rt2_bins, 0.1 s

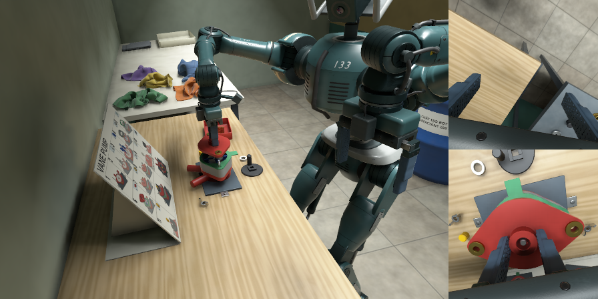R 448 -140 143, 0 -1 -100, 29 96 -1, 36. L 406 389 289, 0 0 -100, 0 100 0, 110. Base. Camera 850 689 624, -41 -77 -49, -86 50 -8

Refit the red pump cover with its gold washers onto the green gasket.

0 128 128 126 128 128 128 196 128 128 128 128 128 128 0 128 128 128
